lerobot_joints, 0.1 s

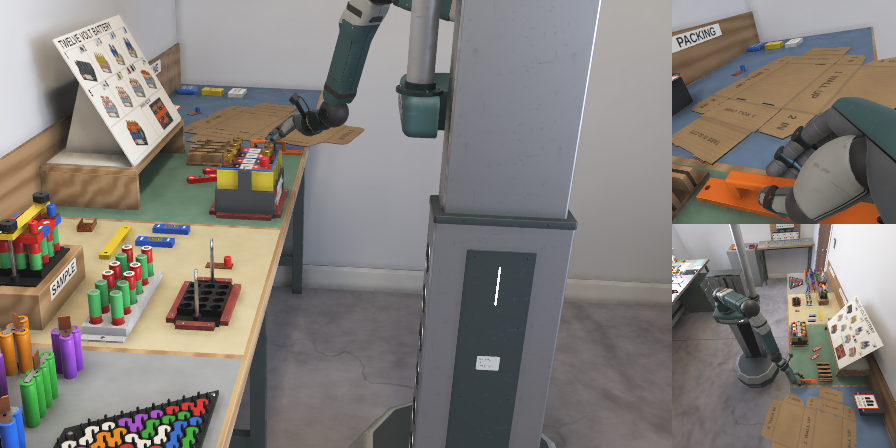R joints -47 73 89 -43 65, 503 523 855, 0 79 -61, 100 0 0, 9, tips 15 33 124, 21 57 125, 4 57 125. Torso joints 749. Base. Camera -1511 282 1431, 93 2 -37, 4 -100 4
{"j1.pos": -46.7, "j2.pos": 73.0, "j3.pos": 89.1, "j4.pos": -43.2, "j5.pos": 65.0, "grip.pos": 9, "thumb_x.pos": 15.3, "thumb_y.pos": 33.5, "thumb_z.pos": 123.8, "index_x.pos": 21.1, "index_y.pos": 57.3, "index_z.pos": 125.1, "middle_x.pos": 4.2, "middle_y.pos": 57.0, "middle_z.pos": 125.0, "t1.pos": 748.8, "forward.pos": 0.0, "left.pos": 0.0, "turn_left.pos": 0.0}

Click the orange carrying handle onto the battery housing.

{"j1.pos": -46.6, "j2.pos": 73.0, "j3.pos": 89.0, "j4.pos": -43.2, "j5.pos": 65.0, "grip.pos": 0, "thumb_x.pos": 17.4, "thumb_y.pos": 52.3, "thumb_z.pos": 117.3, "index_x.pos": 20.1, "index_y.pos": 45.2, "index_z.pos": 120.1, "middle_x.pos": 4.3, "middle_y.pos": 51.0, "middle_z.pos": 122.0, "t1.pos": 748.8, "forward.pos": 0.0, "left.pos": 0.0, "turn_left.pos": 0.0}
